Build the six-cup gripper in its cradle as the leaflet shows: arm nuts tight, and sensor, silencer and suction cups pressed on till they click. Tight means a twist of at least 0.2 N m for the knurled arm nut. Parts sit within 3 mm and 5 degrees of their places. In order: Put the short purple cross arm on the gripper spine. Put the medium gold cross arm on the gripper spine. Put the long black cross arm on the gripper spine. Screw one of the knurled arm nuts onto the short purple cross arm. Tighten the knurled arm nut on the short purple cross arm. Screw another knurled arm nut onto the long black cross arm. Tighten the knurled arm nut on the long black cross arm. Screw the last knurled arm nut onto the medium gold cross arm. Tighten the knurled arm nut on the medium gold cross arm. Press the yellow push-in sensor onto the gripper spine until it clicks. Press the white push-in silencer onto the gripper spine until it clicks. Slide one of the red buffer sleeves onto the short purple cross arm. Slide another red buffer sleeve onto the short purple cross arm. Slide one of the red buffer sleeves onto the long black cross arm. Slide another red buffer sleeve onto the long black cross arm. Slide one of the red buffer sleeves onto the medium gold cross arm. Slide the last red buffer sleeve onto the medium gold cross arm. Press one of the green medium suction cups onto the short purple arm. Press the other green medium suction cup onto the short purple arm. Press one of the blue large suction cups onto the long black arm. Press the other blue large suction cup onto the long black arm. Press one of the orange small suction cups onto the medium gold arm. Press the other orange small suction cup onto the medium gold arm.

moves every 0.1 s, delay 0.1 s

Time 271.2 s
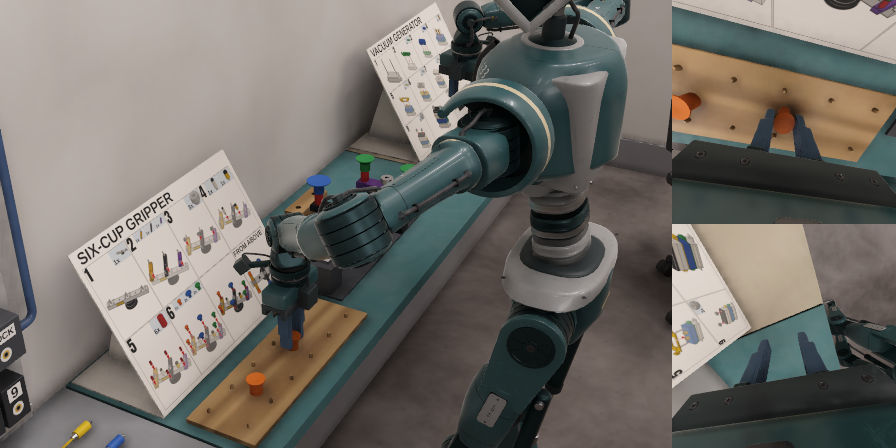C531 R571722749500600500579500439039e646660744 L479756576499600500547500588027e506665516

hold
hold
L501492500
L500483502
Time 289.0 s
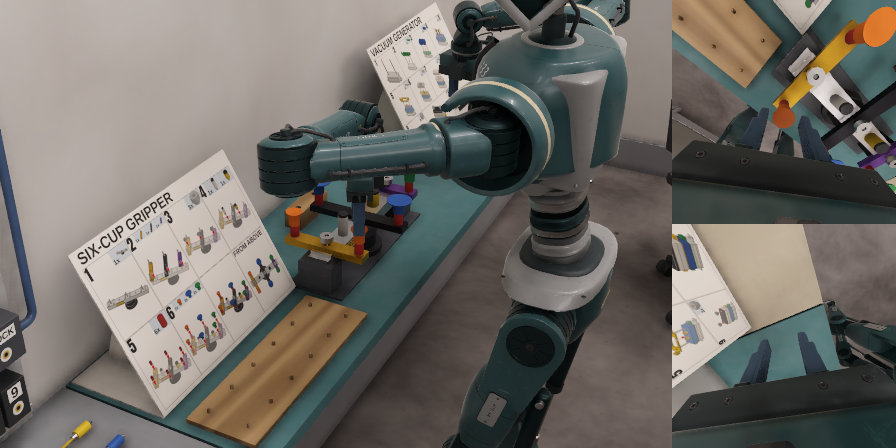C531 R571722749500600500579500439039e646659744 L508726625500600501496499600042e482660555

L478459485499508500500
L470455480499511500500
L468457478499513500500
L470462479499514500500
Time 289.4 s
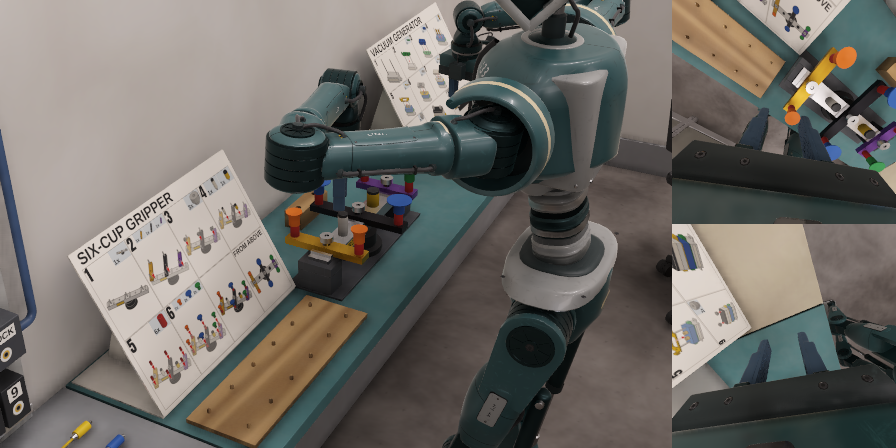C531 R571722749500600500579500439039e646659744 L500711619499600500506500600042e486653546

L473472482500513500500
L477482485500510500500
L485494490499506500500
L492503494499503500500
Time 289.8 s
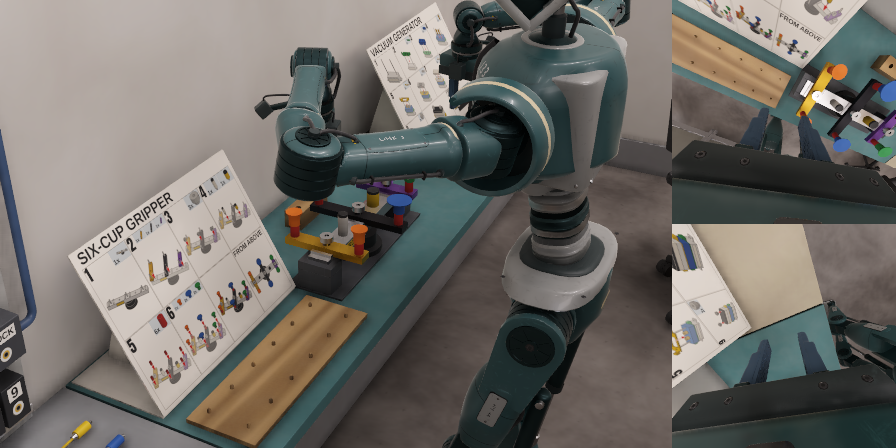C531 R571722749500600500579500439039e646659744 L488698610500600500525500597042e490650536

L497505498
hold
hold
hold
